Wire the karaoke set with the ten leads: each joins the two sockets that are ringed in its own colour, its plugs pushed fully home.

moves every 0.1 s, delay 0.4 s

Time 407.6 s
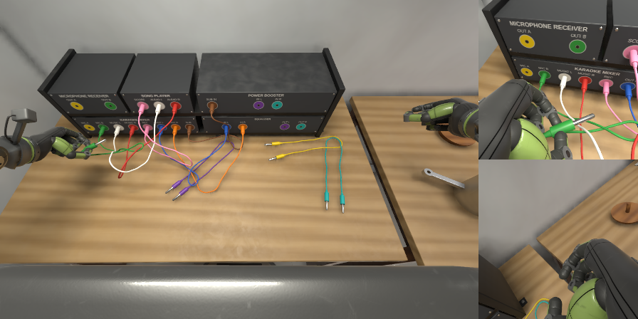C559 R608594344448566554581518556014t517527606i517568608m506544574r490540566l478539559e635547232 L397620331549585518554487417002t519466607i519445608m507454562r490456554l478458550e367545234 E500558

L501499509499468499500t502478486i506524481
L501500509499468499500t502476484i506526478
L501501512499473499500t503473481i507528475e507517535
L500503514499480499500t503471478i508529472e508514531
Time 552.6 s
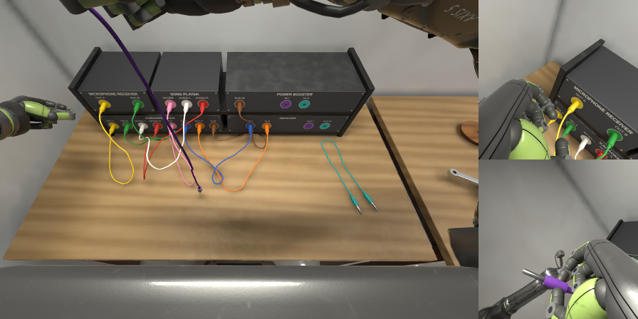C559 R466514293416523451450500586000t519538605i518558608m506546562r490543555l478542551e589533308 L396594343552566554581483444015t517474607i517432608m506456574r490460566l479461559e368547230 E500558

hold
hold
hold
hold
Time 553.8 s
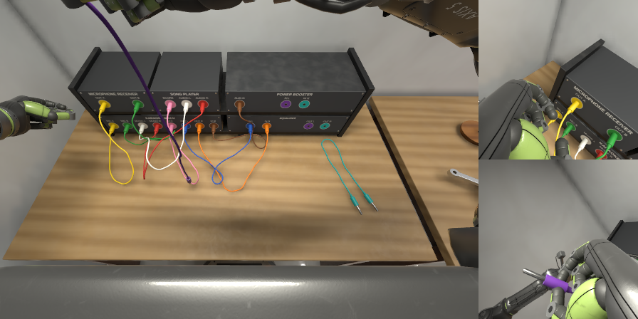C559 R466513293416522451450500586000t518539605i518559608m506546562r490543555l478542551e589533308 L395594343552566554581483444015t517474607i517432608m506456574r490460566l479461559e368547230 E500558

hold
R501499499
R501499501 B499500500
R501499503t503526481i508468471 B496500500
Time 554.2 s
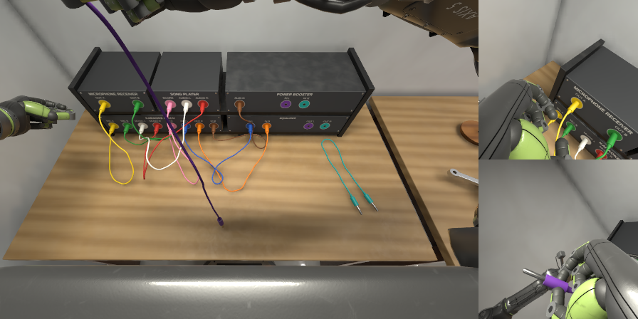C559 R466513293416522451450500586000t518539605i518559608m506546562r490543555l478542551e589533308 L395594343552566554581483444015t517474607i517432608m506456574r490460566l479461559e368547230 E500558

R501499505 B493500500
R501499505 B491500500
R501499507 B489499500
R501499511 B487499500
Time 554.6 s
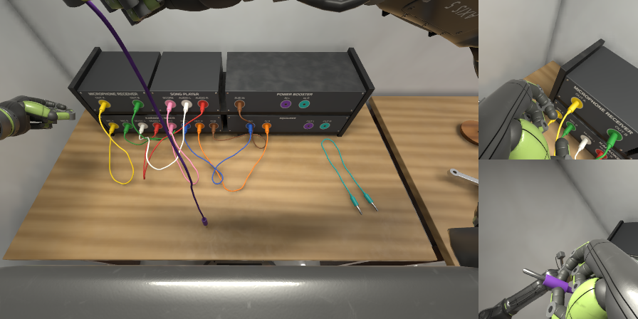C559 R466513293416522451450500586000t518539605i518559608m506546562r490543555l478542551e589533308 L395594343552566554581483444015t517474607i517432608m506456574r490460566l479461559e368547230 E500558

R501499513 B486499500
R501499514 B486500500
R500499513 B485500500
R500499513 B485499499
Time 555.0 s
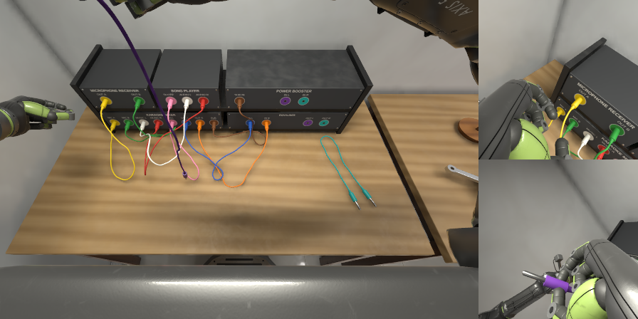C559 R466514297416522451450500586000t517539605i518559608m506546562r490543555l478542551e589534309 L396594342552566554581483444015t517474607i517432608m506456574r490460566l479461559e368547230 E500558

R501499512 B486499499
R502499510500500500500 B488500500
R502499510 B489500500
R500499508 B491499500
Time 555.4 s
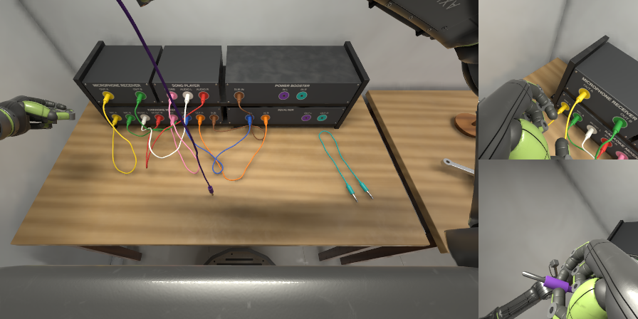C559 R466513303416522451450500586000t517539605i518559608m506546562r490543555l478542551e588536309 L395594343552566554581483444015t517474607i517432608m506456574r490460566l479461559e368547230 E500558

R501499506 B494500500
R502499503 B497500500
hold
R501499500
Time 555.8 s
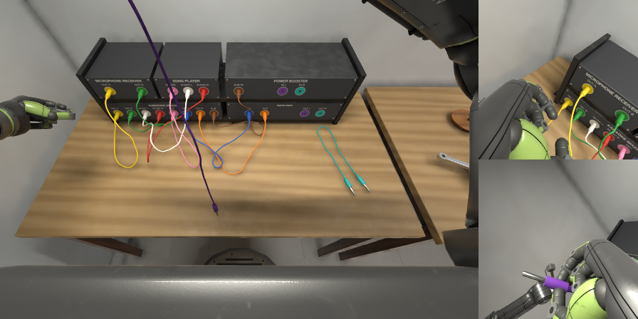C559 R465514309416522451450500586000t517539605i518559608m506546562r490543555l478542551e588538310 L395594343552566554581483444015t517474607i517432608m506456574r490460566l479461559e368547231 E500558

hold
hold
hold
hold
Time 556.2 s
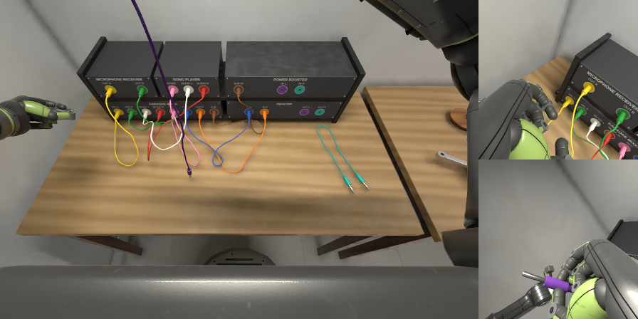C559 R465514311416523451450500586000t517539605i518559608m506546562r490543555l478542551e587539310 L396594343552566554581483444015t517474607i517432608m506456574r490460566l479461559e368547230 E500558

hold
hold
hold
hold
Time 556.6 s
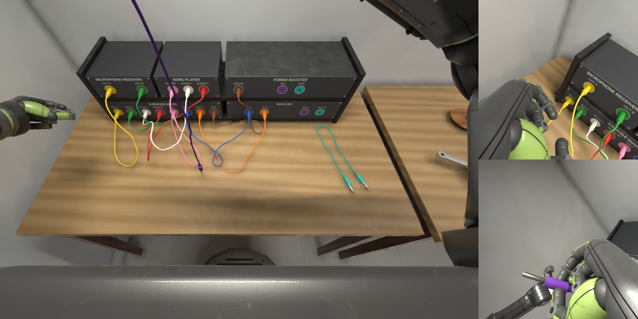C559 R465514310416522451450500586000t517539605i518559608m506546562r490543555l478542551e587538310 L395594343552566554581483444015t517474607i517432608m506456574r490460566l479461559e368547230 E500558

R507506502500503499500
R513514505501507497500
R522525510501512495500
R529535514501516494500t505525483i508469473
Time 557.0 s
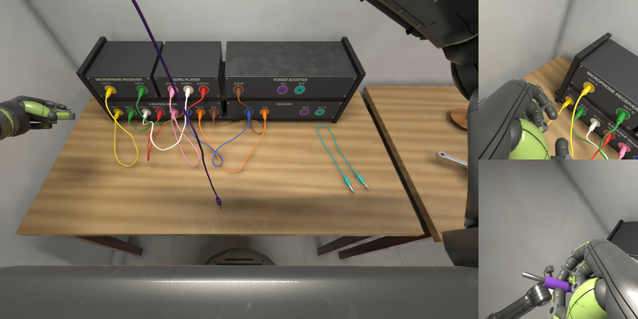C559 R465514310416523451450500586000t517539605i518559608m506546562r490543555l478542551e587538310 L395594343552566554581483444015t517474607i517432608m506456574r490460566l479461559e368547230 E500558

R534542516501519492500t504521486i507471477m500500499l500500499
R535544517500520491500t503517490i506474481m500500498r499501498
R535545517499520491500t503515492i505476484m500500499r499501499
R535545517499521492500t503519489i506474481
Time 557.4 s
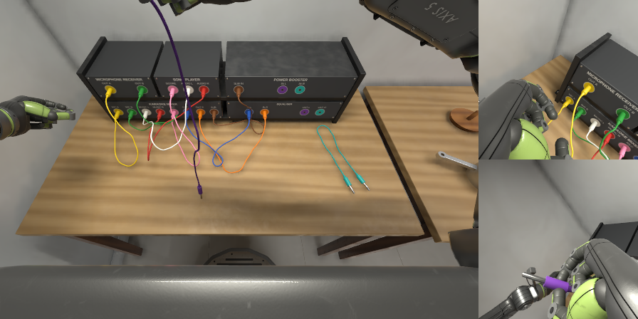C559 R472522315411528463462501592000t517539605i518559608m506546562r490543555l478542551e594539307 L396594343552566554581483444015t517474607i517432608m506456574r490460566l479461559e368547230 E500558

R535545517499521492500t504524484i506474479m500500501r500500501l500500501
R535545517498520491500t506529480i507473477
R536544518497520491500t507531476i507472474
R536545518496521492500m500499501l501499500
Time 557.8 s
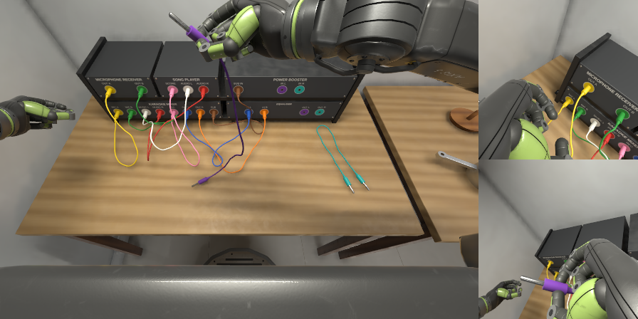C559 R484540323408538487488505599000t516536606i519557608m506546561r490544554l478543550e605545300 L395594343552566554581483444015t517474607i517432608m506456574r490460566l479461559e368547230 E500558

R535545517495521493500e505514494
R534545517494521493500t506530478e504514496
R535545517494521493500e502514497
R535545518494521493500
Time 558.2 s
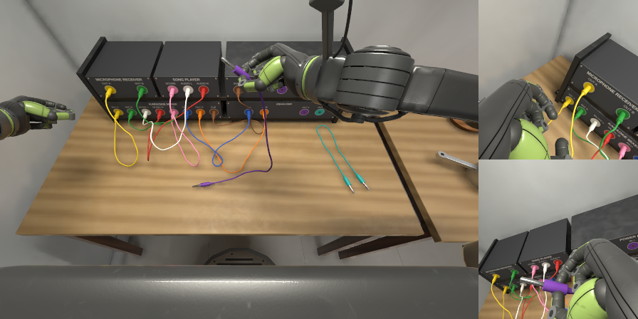C559 R500561332414549514520507598000t516535606i519556607m506546562r490544555l477543551e611552295 L395594343552566554581483444015t517474607i517432608m506456574r490460566l479461559e368547230 E500558

R535545518494521493500
R534545517494520493500
R534545517494520494500
R535544517494521496500
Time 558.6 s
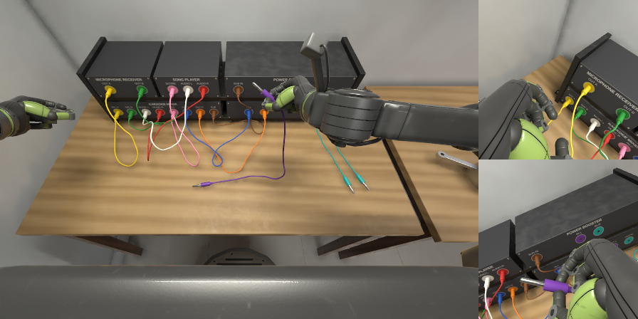C559 R515582342427559535550512586000t515537606i519557607m506545562r490544555l478542550e613559293 L395594343552566554581483444015t517474607i517432608m506456574r490460566l479461559e368547230 E500558

R535544517493521497500
R534544518492521497500
R534545518491521497500
R534545518491520498500t509528478
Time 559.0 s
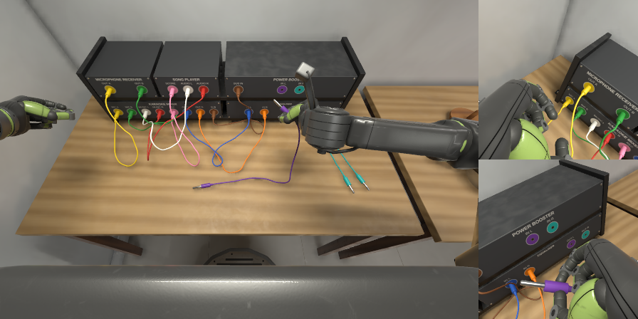C559 R533605352449570550578513562000t514537606i519557607m506545562r490544555l478542550e611566292 L395594343552566554581483444015t517474607i517432608m506456574r490460566l479461559e368547230 E500558

R534544518492520499500
R532542518493520500500
R527535519494517500500
R520527520495512500500
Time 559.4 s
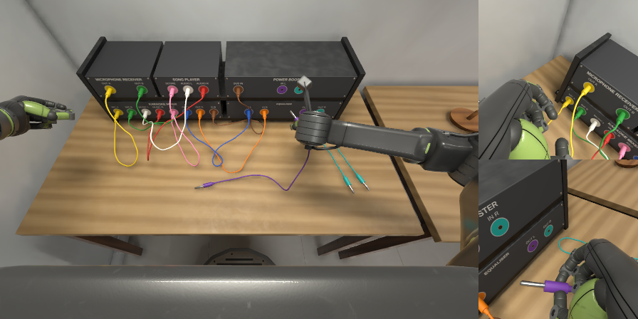C559 R546623359466577553592515536000t514537606i519557607m506545562r490544555l478542550e608574293 L395594343552566554581483444015t517474607i517432608m506456574r490460566l479461559e368547230 E500558

R512516516497507500500
R505507511
R502501505t507528479i507471476
R501499501t506524483i506474480m500501499r500500499l500501499
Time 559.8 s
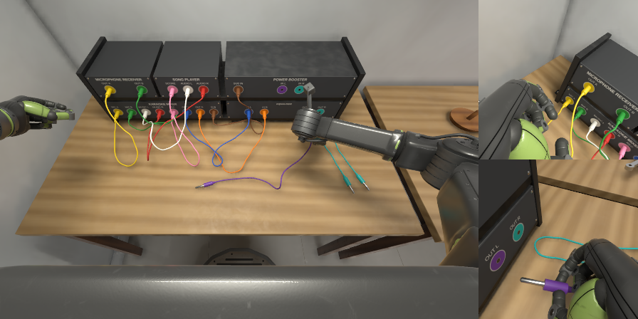C559 R561644369483584551598517505000t516537606i519557607m506545562r490544555l478542550e602580295 L395594343552566554581483444015t517474607i517432608m506456574r490460566l479461559e368547230 E500558

Rt506521487i505477484m500501498r500501498
Rt505517490i504480488
Rt504514492i503483490
Rm500500501r500500501l500500501
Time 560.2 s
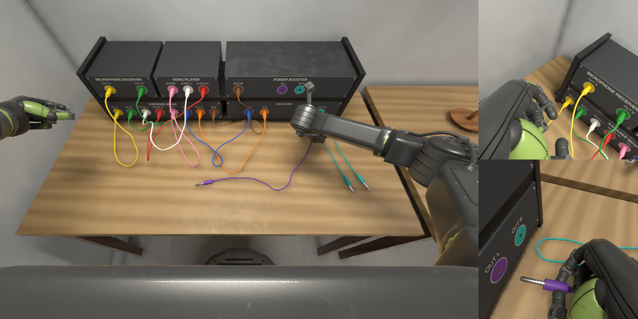C559 R563647373485585550598518500000t516537606i519557607m506545562r490544555l478542550e597582297 L395594343552566554581483444015t517474607i517432608m506456574r490460566l479461559e368547229 E500558

hold
hold
hold
R501499502496501500500
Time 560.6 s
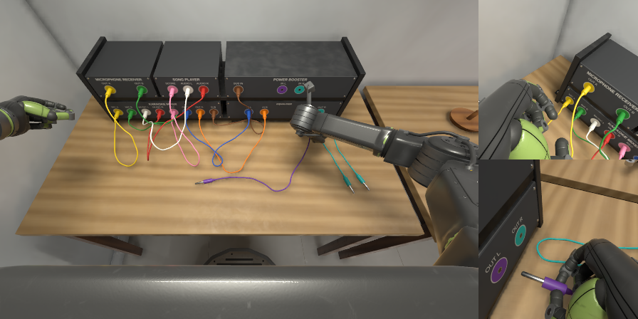C559 R563647373485585550598518500001t519536606i519557608m506546561r490544554l478543549e597582297 L395594343552566554581483444015t517474607i517432608m506456574r490460566l479461559e368547229 E500558

R500498505492501500500
R498496509490501500500
R498496510489501500500
R499496508491501500500
R500497505495501500500
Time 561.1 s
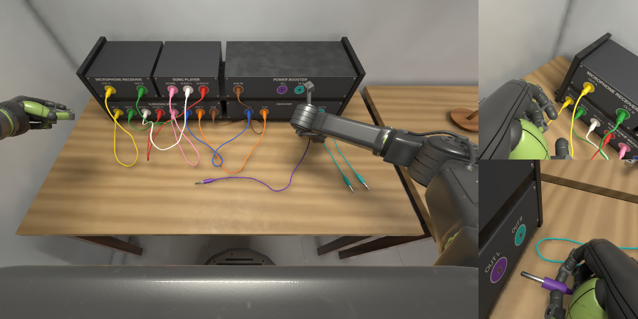C559 R563647374485586548598517499001t519535606i519557608m506546562r490544555l477543550e597581298 L395594343552566554581483444015t517474607i517432608m506456574r490460566l479461559e368547230 E500558

R500499502
R501499500
hold
hold
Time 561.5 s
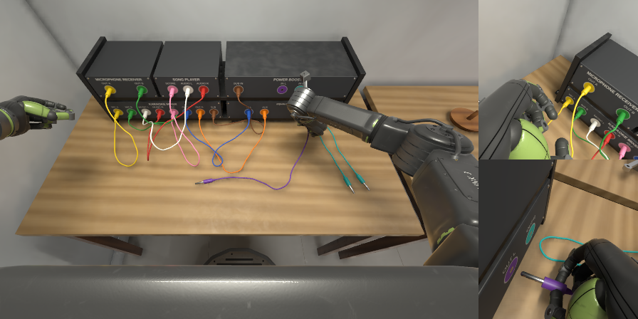C559 R563646377486593535598517495001t519535606i519557608m506546562r490544555l477543550e590579303 L395594343552566554581483444015t517474607i517432608m506456574r490460566l479461559e368547229 E500558

R501499501
R501499503
R501498505
R501498506
R500498508501499501500
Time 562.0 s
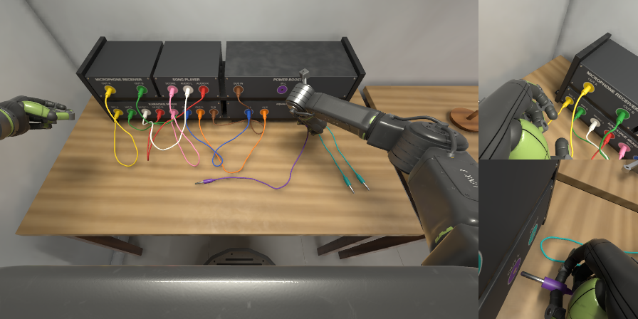C559 R562646378486593533598517495001t519535606i519557608m506546562r490544555l477543550e589579304 L395594343552566554581483444015t517474607i517432608m506456574r490460566l479461559e368547229 E500558

R501498509
R500498509502500500500
R499498510504501500500
R500498511507501500500t503518490i504480487m500499501r500499500l501499500
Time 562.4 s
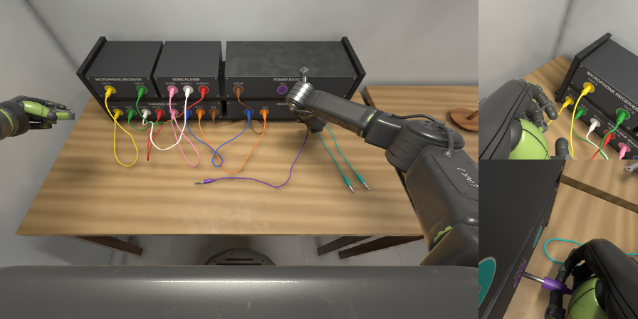C559 R562646380486593533598517495001t519535606i519557608m506546562r490544555l477543550e587579304 L395594343552566554581483444015t517474607i517432608m506456574r490460566l479461559e368547229 E500558

R500498512509501500500t503521487i505477484
R500498510508501500500t504524484i506475481
R500497509505500500500t505526481i507473478
R500497509503500500500t507529479i508471475
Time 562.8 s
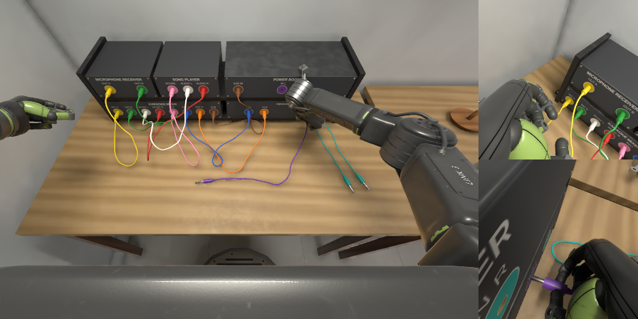C559 R562646384486592536598517495001t519536606i519557608m506546562r490544555l477543550e584579306 L395594343552566554581483444015t517474607i517432608m506456574r490460566l479461559e368547230 E500558

R500497508t507529478i508470474
hold
hold
R501497504
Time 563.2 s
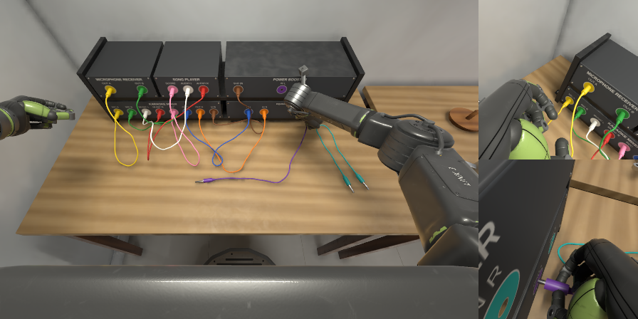C558 R562646387487589544598517495000t516536605i518557608m506545563r490543555l478542550e584580306 L395594343552566554581483443015t517474607i517432608m506456574r490460566l479461559e368547231 E500558

R501497506
R500496508
R500496510
R501497510
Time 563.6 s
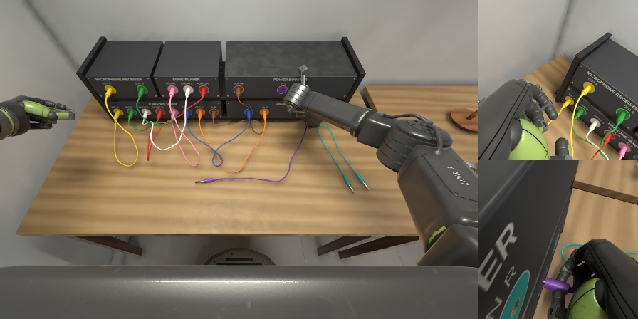C559 R562646388487588545598517495000t517537605i518558608m506545563r490543555l478542550e584580306 L395594343552566554581483444015t517474607i517432608m506456574r490460566l479461559e368547230 E500558

R501496511
R502496511
hold
hold
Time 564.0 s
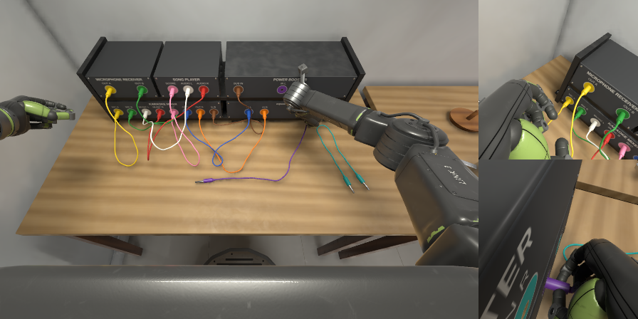C558 R562646390487588545598517495000t516538605i518558608m506545563r490543555l478542550e582580307 L395594343552566554581483444015t517474607i517432608m506456574r490460566l479461559e368547230 E500558

R501498504t506522485i506474482 L511500505
R501498499t502508496i502490495 L522500509
R501499499t500499500i500501500 L537500514
Rt500497500i500503500 L550499516
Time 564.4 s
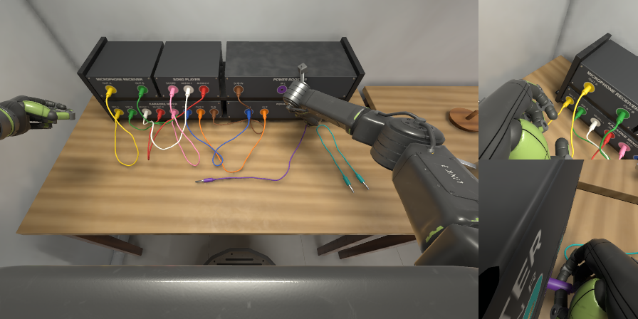C558 R562646391487588545598517495000t514539604i518559608m506545563r490543555l478542550e581580308 L395594343552566554581483444015t517474607i517432608m506456574r490460566l479461559e368547231 E500558

R500499499499500501500t500495501i500504499 L558498518
Rt501489502i499509499m500499505r500498504l501498502 L560498519
R501497497t502490502m500499506r500499503l501498505 L559499518
R502495495t503494501i499505500m500500506r500498507 L555499516e519510556
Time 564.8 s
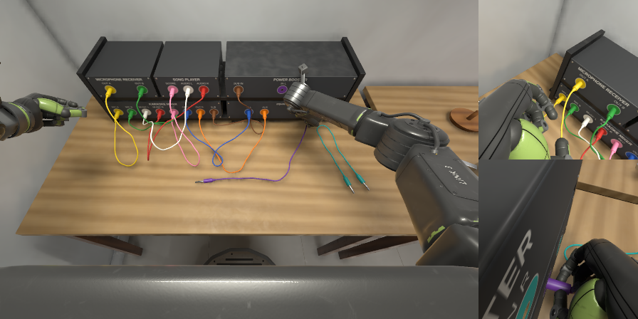C559 R562646389487588546598517495000t514537604i518559609m506545563r490543555l478542550e582580306 L404594346552566554581483444015t517474607i517432608m506456574r490460566l479461559e368549237 E500558

R503490491i500501500m500500506r500499504l500499506 L542498511499500500500e517505543
R503486486i500499500m500500506 L527498507e514503529
R503484475r500500502l500500504 L513499502500500500500
R502484464i500499500r500500502
